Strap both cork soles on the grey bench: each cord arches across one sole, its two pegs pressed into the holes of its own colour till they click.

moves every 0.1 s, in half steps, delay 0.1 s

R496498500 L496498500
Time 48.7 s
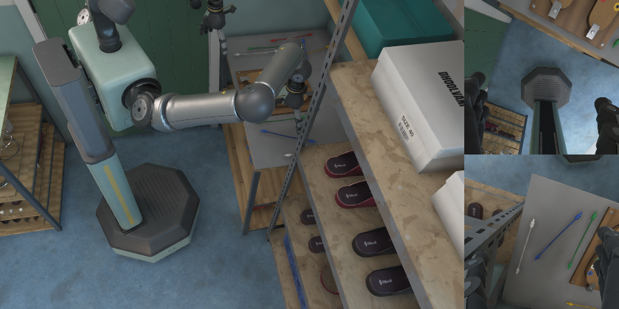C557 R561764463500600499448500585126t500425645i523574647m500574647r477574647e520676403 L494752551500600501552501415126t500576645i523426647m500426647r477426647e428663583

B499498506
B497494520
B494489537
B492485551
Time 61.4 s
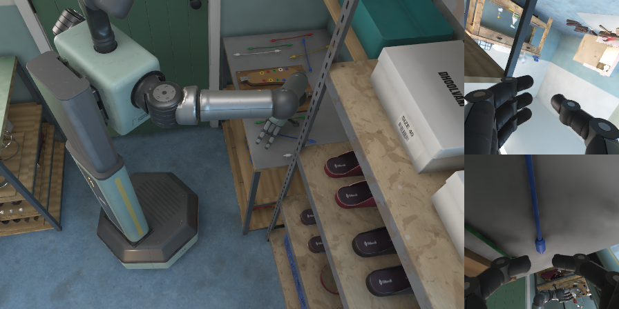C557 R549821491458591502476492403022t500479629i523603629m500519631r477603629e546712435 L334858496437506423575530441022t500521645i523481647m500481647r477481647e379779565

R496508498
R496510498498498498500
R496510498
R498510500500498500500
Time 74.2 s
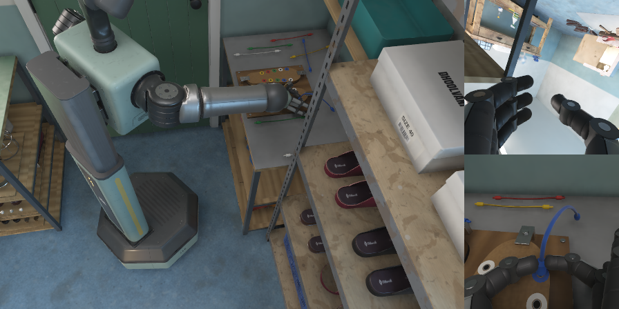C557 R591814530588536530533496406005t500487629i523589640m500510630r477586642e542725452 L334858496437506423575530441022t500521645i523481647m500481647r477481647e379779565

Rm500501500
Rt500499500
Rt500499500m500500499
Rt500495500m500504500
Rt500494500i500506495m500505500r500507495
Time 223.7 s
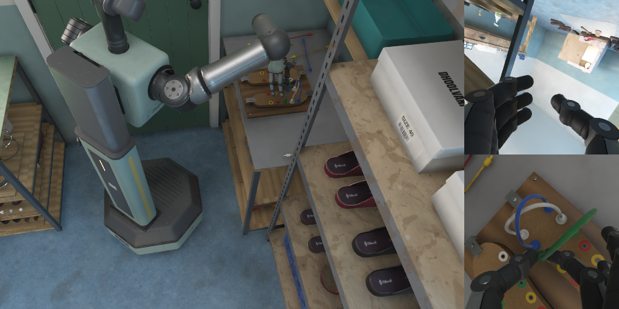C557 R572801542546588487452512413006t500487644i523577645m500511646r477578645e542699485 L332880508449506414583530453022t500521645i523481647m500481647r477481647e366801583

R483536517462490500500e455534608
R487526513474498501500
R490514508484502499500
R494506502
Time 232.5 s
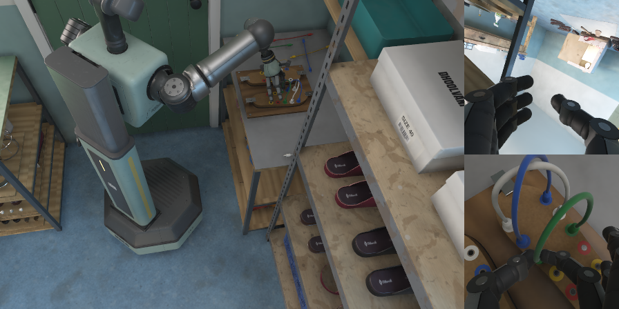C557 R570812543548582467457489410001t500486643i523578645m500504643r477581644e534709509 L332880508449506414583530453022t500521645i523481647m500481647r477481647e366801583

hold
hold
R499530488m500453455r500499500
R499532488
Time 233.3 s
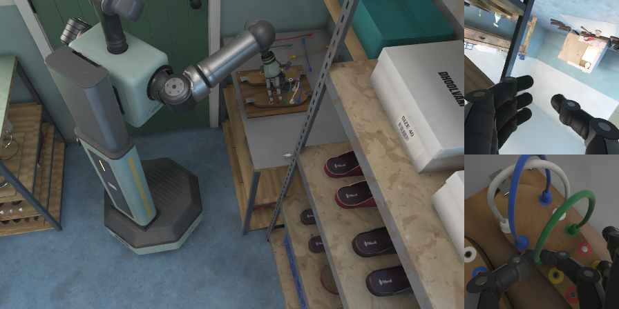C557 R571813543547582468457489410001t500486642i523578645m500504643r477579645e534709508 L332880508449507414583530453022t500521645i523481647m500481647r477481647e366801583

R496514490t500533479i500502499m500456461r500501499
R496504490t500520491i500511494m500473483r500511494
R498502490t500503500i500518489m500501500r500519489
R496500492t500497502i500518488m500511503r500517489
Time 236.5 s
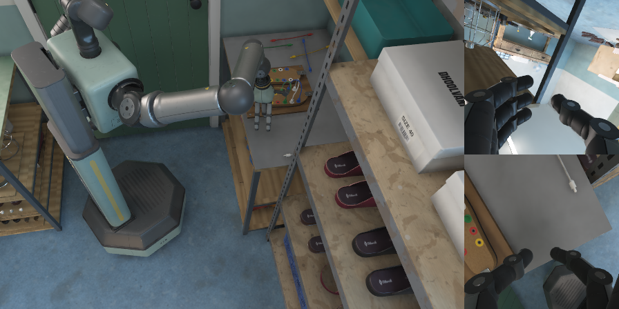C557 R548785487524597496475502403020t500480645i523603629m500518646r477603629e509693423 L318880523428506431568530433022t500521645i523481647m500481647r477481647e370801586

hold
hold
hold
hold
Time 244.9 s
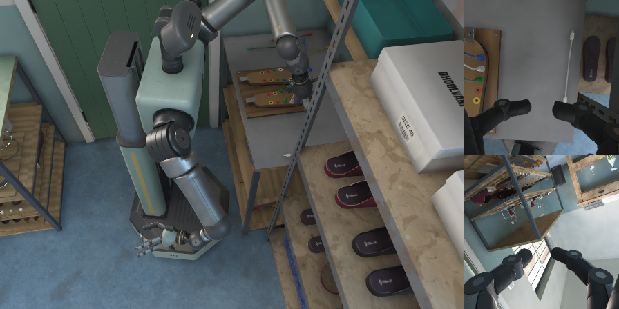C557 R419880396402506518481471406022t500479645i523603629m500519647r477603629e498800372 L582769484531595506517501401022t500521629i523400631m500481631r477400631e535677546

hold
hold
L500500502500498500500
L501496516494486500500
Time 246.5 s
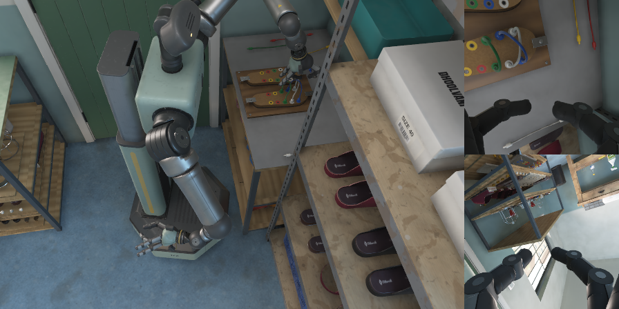C557 R419880396402506518481470406022t500479645i523603629m500519647r477603629e498800372 L588774526537592512593463499022t500521629i523400631m500481631r477400631e525688579

L509514576479432483500
L509516578479432483500
L509516580479430481500
L510514583477432481500e472532541
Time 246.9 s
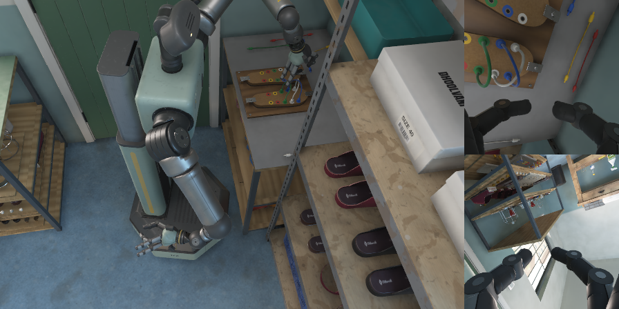C557 R419880396402506518481470406022t500479645i523603629m500519647r477603629e498800372 L590777541541590516578457545022t500521629i523400631m500481631r477400631e521693587

L511512581475434481500e468530541
L510512583475432481500
L508514584477432481500
L510514585477434481500
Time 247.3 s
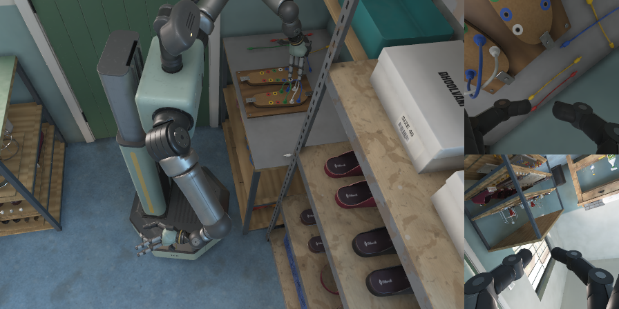C557 R419880397402506518481470406022t500479645i523603629m500519647r477603629e498800372 L593781561544587522532462587022t500521629i523400631m500481631r477400631e513703599

L512514585477436479500
L512516587475436479500
L512518587475436481500
L512520587477438483500
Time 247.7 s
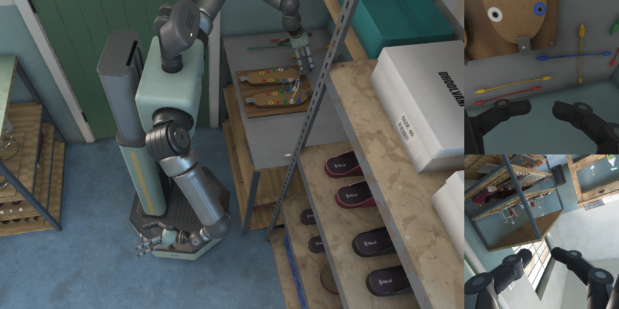C557 R419880397402506518481470406022t500479645i523603629m500519647r477603629e498800372 L596784580544585527482479596022t500521629i523400631m500481631r477400631e507712605

L514524589477436483500
L516528587479438485500
L516534591479436487500
L516540589480438489500
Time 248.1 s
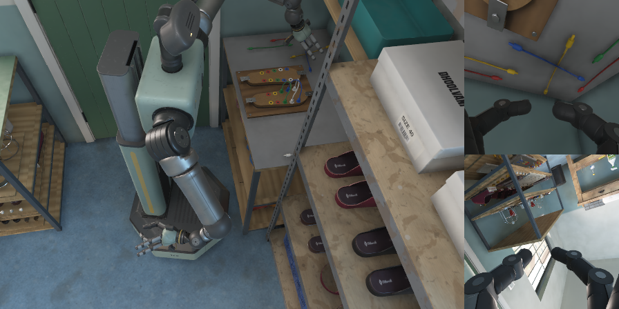C557 R419879397402506518481470406022t500479645i523603629m500519647r477603629e498800372 L600791600540586533437499578022t500521629i523400631m500481631r477400631e506717607

L518546587482440491500e530520489
L520552587484440493500
L520560587486440495500
L525562581490444498500
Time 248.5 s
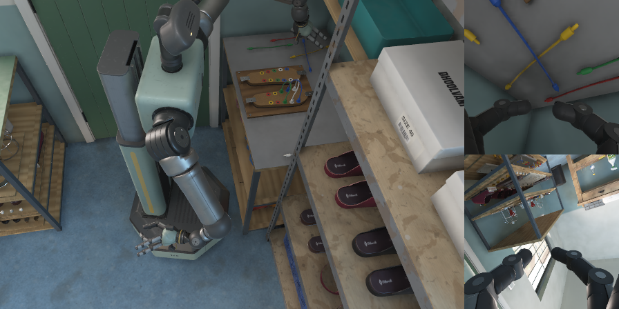C557 R419879397402506518481470406022t500479645i523603629m500519647r477603629e498800372 L604802620528589537409512540022t500521629i523400631m500481631r477400631e515721603

L523564573492448502500
L517560561496458504500
L514552547498468506500
L511540530500480504500
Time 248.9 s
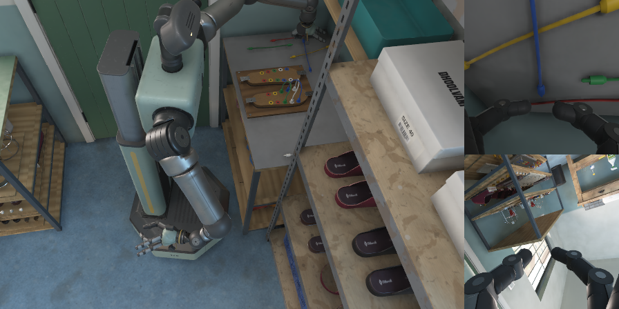C557 R419879397402506518481470406022t500479645i523603629m500519647r477603629e498800372 L608816636512591540401511505022t500521629i523400631m500481631r477400631e533729589

L507528518502488504500
L502512510502494502500
hold
hold
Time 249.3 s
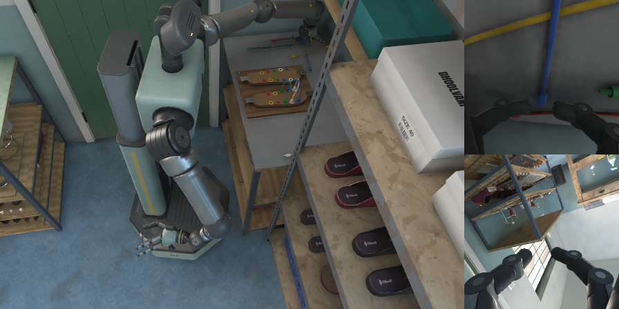C557 R419879397402506518481470406022t500479645i523603629m500519647r477603629e498800372 L610822640507591541400509497022t500521629i523400631m500481631r477400631e541736580

hold
hold
hold
L496496496
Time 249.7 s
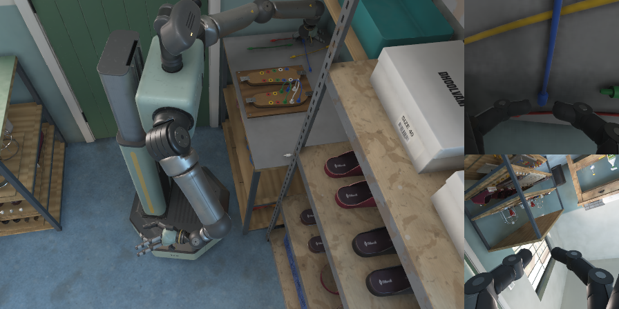C557 R419879397402506518481470406022t500479645i523603629m500519647r477603629e498800372 L610822640507591541400509497022t500521629i523400631m500481631r477400631e541736580

L496494494
hold
hold
hold
L496498500
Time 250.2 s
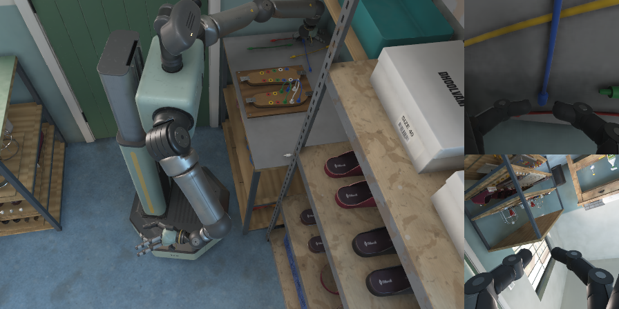C557 R419879397402506518481470406022t500479645i523603629m500519647r477603629e498800372 L610821640507591541400509497022t500521629i523400631m500481631r477400631e540736580

L496498506500502500500
L498500508500504500500
L498502508500504500500
L496504504
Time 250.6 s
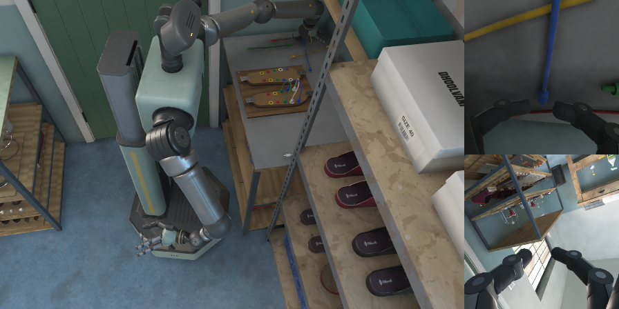C557 R419879397402506518481470406022t500479645i523603629m500519647r477603629e498800372 L610822642507591540400509499022t500521629i523400631m500481631r477400631e541737580

L496506500
L496508498
L496508496
L496508498
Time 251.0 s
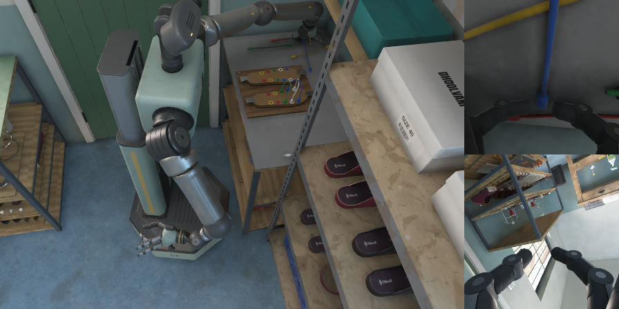C557 R419879397402506518481470406022t500479645i523603629m500519647r477603629e498800372 L610824642507591540400508499022t500521629i523400631m500481631r477400631e541739579

L496508498
L498508498
L496496498
Lt500500501
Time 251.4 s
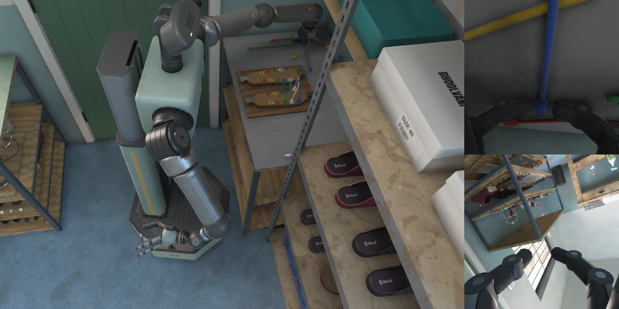C557 R419880396402506518481470406022t500479645i523603629m500519647r477603629e498800372 L610825642507591541400508499022t500521628i523400631m500481631r477400631e542740578

hold
hold
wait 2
L498498498
L500498496t500498500i500497498m500502500r500497498
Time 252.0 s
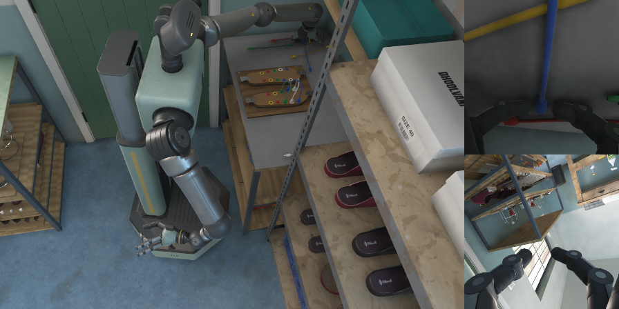C557 R419879397402506518481470406022t500479645i523603629m500519647r477603629e498800372 L610825642507591541400508499022t500521629i523400631m500481631r477400631e541740579

Lt500495500m500505500
hold
Lt500496500m500505500
Lt500497500m500505500
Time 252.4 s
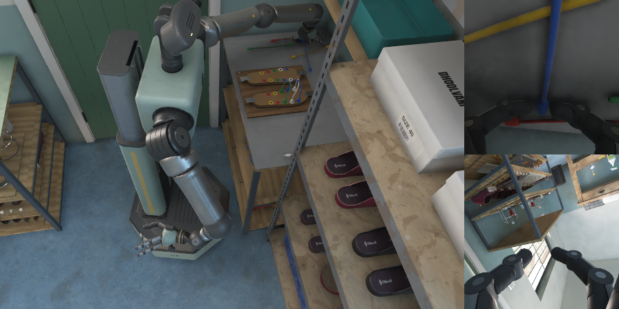C557 R419880397402506518481470406022t500479645i523603629m500519647r477603629e498800372 L610825642507591541400508499014t500517629i523398630m500485631r477398630e542740577

Lt500497500m500505500
Lt500497500m500505500
Lt500501500m500501499
L496498498t500499498i500502502m500504497r500502502
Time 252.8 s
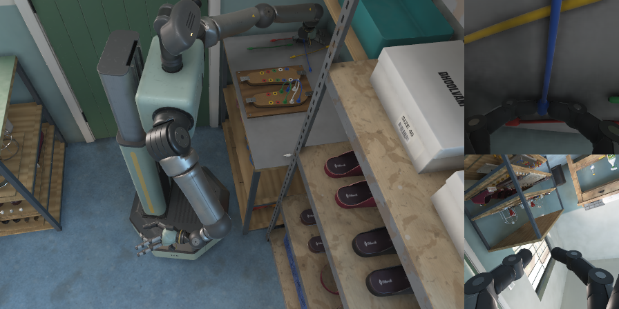C557 R419880397402506518481470406022t500479645i523603629m500519647r477603629e498800372 L610825642507591541400508499009t500515629i523398629m500489632r477397629e542740578

Lt500498498i500506505m500505496r500506505
Lt500497498m500506497
L496498498i500506505m500505498r500506505
L496500498i500506505r500506505
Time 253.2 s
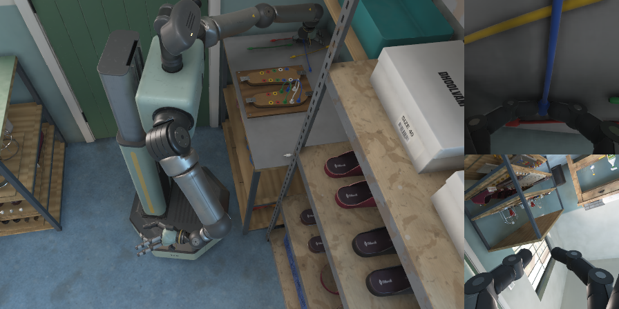C557 R419879397402506518481470406022t500479645i523603629m500519647r477603629e498800372 L610825642508591541400509499008t500515628i523402633m500490630r477402633e542740578

Li500506505r500506505
L496502498i500506505r500506504
Lr500503502
hold
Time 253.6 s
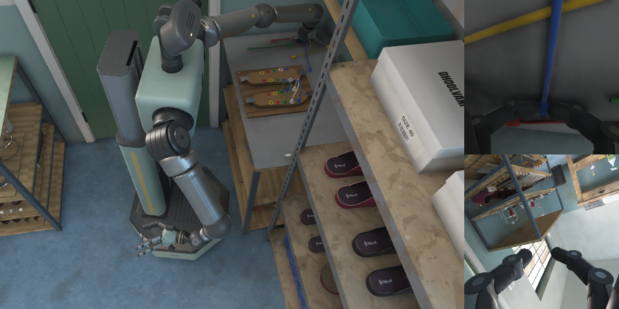C557 R419880396402506518481470406022t500479645i523603629m500519647r477603629e498800372 L611825642508591540400509499008t500515628i523404635m500490630r477409639e542741578

Lr500503501
hold
Lt500495498i500504503m500508496
Lt500487493i500502502m500519487r500502501
L492500498502502502500t500480486i500503502m500530475r500502501
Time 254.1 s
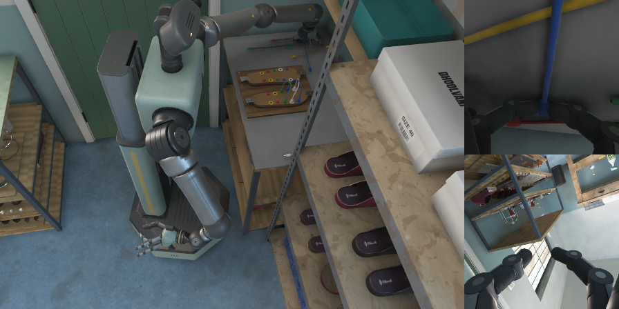C557 R419880396402506518481470406022t500479645i523603629m500519647r477603629e498800372 L611825642509591540400510500007t500515628i523404635m500490630r477413640e542740578

L490488504504514504500t500476482i500505503m500533468r500505503
L486474505506528506500t500476481i500505504m500535467r500506503
L480460499510546510500t500475481i500504503m500535466r500506503
L479452485509560514500t500478483i500502501m500533470r500506503e435458567
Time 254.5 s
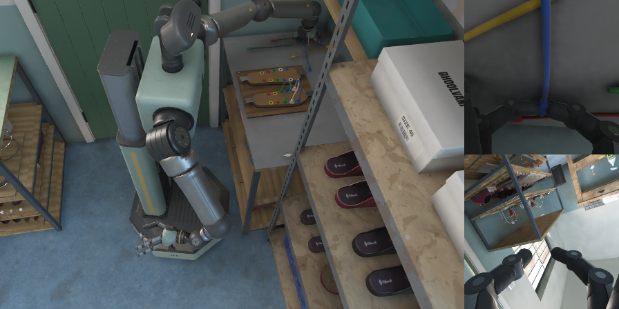C557 R419879397402506518481470406022t500479645i523603629m500519647r477603629e498800372 L609822643512590542401506514006t500514629i523411640m500490631r477418643e533732589

L481448475509568516500t500480485m500531473r500505502e433472559
L485450467509570516500t500478482m500534468e442472546
L486456461511568516500t500476480m500536464r500501501
L484458459511568516500i500496497
